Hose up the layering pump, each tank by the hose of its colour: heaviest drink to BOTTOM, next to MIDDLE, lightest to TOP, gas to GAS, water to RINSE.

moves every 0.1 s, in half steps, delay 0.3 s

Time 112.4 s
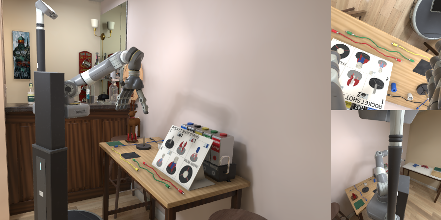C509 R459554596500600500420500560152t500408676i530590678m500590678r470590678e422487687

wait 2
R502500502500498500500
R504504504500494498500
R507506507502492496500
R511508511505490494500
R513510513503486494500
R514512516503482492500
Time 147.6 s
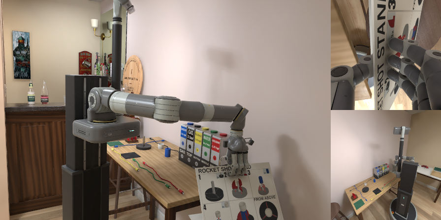C509 R589618545501600498529498404008t500483676i530514677m500514676r470515676e504539497

Rt500483500i500519501m500519501r500518501
Ri500510501m500509501r500508501
Rm500501500
hold
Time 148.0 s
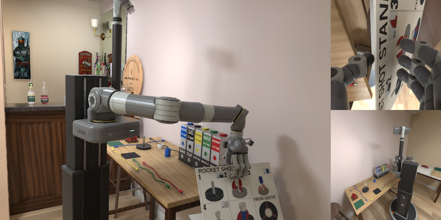C509 R589619545500600498530498405054t500462676i530539678m500540678r470540678e504540497

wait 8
R500498500
R500494500
R500488500
R500478500
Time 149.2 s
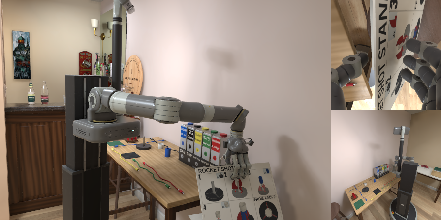C509 R589618545500600498530498404060t500458676i530541678m500541678r470541678e504539497

R500456500
R500440500e498464500
R498456500e498476500
Re502494502
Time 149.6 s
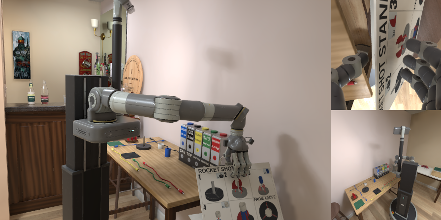C509 R589615545500600498530498405060t500458676i530541678m500541678r470541678e504536497

hold
hold
hold
hold
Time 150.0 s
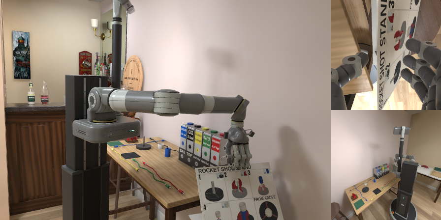C509 R589607545500600498530498404060t500457676i530541678m500541678r470541678e504533496

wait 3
Rt500497501i500504501m500503501r500504501
Rt500485504i500519502m500514503r500520502
Rt500467505i500548498m500532504r500551497
Rt500456500i500567487m500543500r500570485
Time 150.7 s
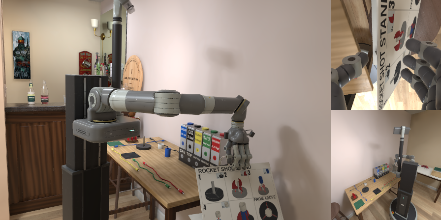C509 R589607545500600498530498405060t500457676i530541678m500541678r470541679e504533497

Ri500557484m500536497
Ri500540480m500522495r500534484
Rt500487496m500509497r500518487
Rr500511491
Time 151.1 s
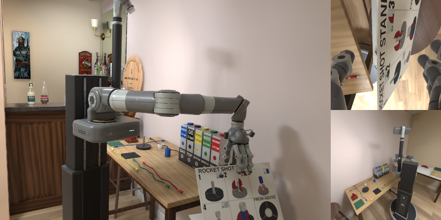C509 R589607545500600498530498404139t500419679i530604671m500582681r470606670e504533497

Rt500495498i500505496m500501500
R496500502500502500500t500507499i500506495m500491500
R488498507498506500500t500512500m500487500
R481496511496512500500t500512500
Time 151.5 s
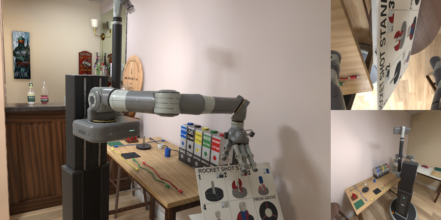C509 R589607545500600498530498405152t500407676i530620662m500590678r470622660e504533497

R473494518496516500500t500510499m500489499
R467492520494520500500t500508500m500488500
R465494520494522500500t500507500m500488500e496474500
R467494520496520500500t500506500m500487500e496478500
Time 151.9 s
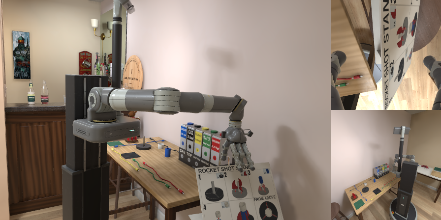C509 R585607548500600496521496402133t500420676i530624658m500576678r470622660e503529496

R467496520496520502500t500507499m500488500e498474504
R467494520494522502500t500507499m500488500e498470506
R465496522494522500500t500508499m500488500
R463498520496520500500t500509500m500488498
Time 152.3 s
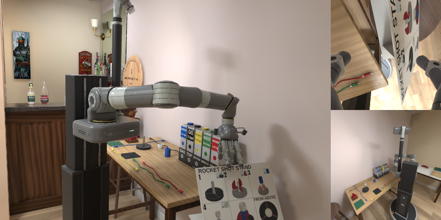C509 R579606551500600492507493401112t500427676i530624658m500563678r470622659e502525496

R463498520496520502500t500509500m500488493
R465498518496522502500t500510500m500488488
R465500520496522500500t500510500m500487484e498476508
R463502520496522500500t500510500m500489488e498480508
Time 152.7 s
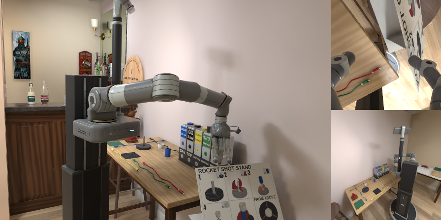C509 R571605556498599489490489401089t500436676i530624658m500548677r470622659e501518497

R463504518496522500500t500510499m500496494e499478510
R463504518496522500500t500512492m500497498e499476510
R463506518496522498500t500512488e501476512
R463508516496522498500t500513484e501478512
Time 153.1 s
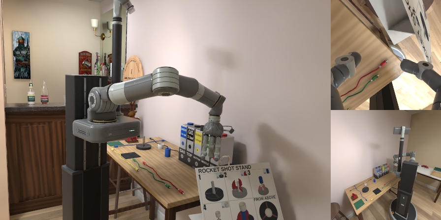C509 R561606560496599486471485405061t500448676i530624658m500532660r470622659e501511499

R463510516496522498500t500511490e499480510
R465512514496522496500t500506500i500499500m500491497r500501499e501482514
R467516512496522496500t500495504i500501499m500499500r500503497e501484512
R467518510496520496500t500498499e501486510
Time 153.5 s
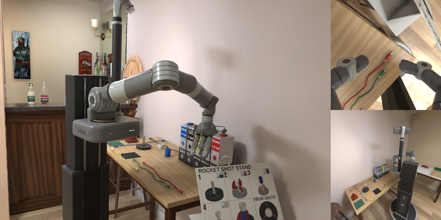C509 R553607564495598483455483413044t500464661i530624658m500531660r470622659e500506502

R466520508494518494500t500500495r500503497e503486512
R466524508494518492500t500504495e505488516
R468526506493518490500t500500499m500499500e505490514
R472530504493516490500t500506498i500499500m500489495r500501499
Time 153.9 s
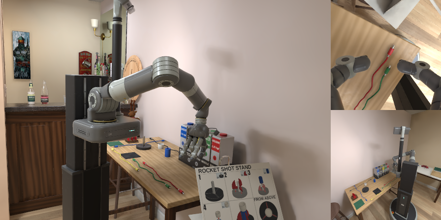C509 R546611566496598480440481422042t500464660i530622659m500529660r470622660e501502504

R474532501493514490500t500502499i500503497m500501500r500505496
R476532499493514490500t500502499m500503501
R476532499493512488500i500505496
R478532497493512488500i500505496r500501498e511504515
